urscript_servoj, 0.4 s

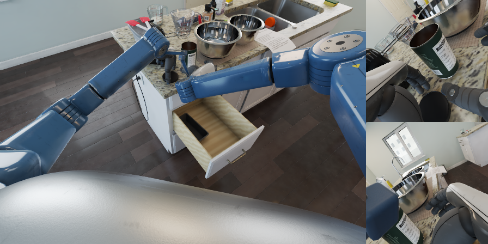R joints 87 7 -119 89 -164 84 13, 879 101 527, 79 45 -42, 50 -87 0, 111, tips 21 0 177, 30 133 178, 6 133 178, -18 134 173, -39 131 153. L joints 48 32 -44 90 28 -79 42, 873 235 469, 0 0 -100, -100 -9 0, 97, tips 21 -7 177, 34 -125 178, 9 -125 178, -14 -57 94, -30 -56 84. Torso joints 442. Camera 132 16 1075, 58 11 -81, 19 -98 0
servoj([1.5251, 0.1157, -2.0796, 1.5613, -2.8589, 1.4659, 0.2342]) # right
rq_move(47) # right
set_thumb([0.021, 0.000, 0.177]) # right
set_index([0.030, 0.133, 0.178]) # right
set_middle([0.006, 0.133, 0.178]) # right
set_ring([-0.018, 0.134, 0.173]) # right
set_little([-0.039, 0.131, 0.153]) # right
servoj([0.8340, 0.5547, -0.7624, 1.5780, 0.4895, -1.3803, 0.7288]) # left
rq_move(74) # left
set_thumb([0.021, -0.007, 0.177]) # left
set_index([0.034, -0.125, 0.178]) # left
set_middle([0.009, -0.125, 0.178]) # left
set_ring([-0.014, -0.057, 0.094]) # left
set_little([-0.030, -0.056, 0.084]) # left
set_torso([0.442])

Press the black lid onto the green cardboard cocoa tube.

set_little([-0.039, 0.134, 0.152]) # right
servoj([0.8328, 0.5544, -0.7626, 1.5776, 0.4881, -1.3787, 0.7294]) # left
rq_move(106) # left
set_thumb([0.022, -0.014, 0.177]) # left
set_index([0.034, -0.116, 0.178]) # left
set_middle([0.009, -0.115, 0.178]) # left
set_ring([-0.015, -0.057, 0.094]) # left
